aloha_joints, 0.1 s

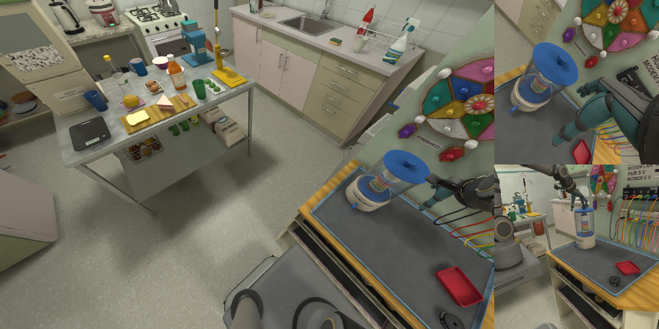R joints -20 1 -16 108 -4 34 7, 508 43 311, 0 0 -100, 100 0 0, 81, tips 13 -10 103, 18 89 104, 3 90 105. Torso joints 569. Base. Head 52 56. Camera -16 218 749, 35 44 -83, 79 -62 0
[-0.354, 0.019, -0.276, 1.893, -0.078, 0.586, 0.131, 1.00, 0.013, -0.010, 0.103, 0.018, 0.089, 0.104, 0.003, 0.090, 0.105, 0.569, 0.000, 0.000, 0.000, 0.904, 0.970]

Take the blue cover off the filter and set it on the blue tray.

[-0.352, 0.020, -0.277, 1.893, -0.072, 0.586, 0.124, 1.00, 0.013, -0.010, 0.103, 0.018, 0.089, 0.104, 0.003, 0.090, 0.105, 0.569, -0.001, 0.010, 0.003, 0.904, 0.970]
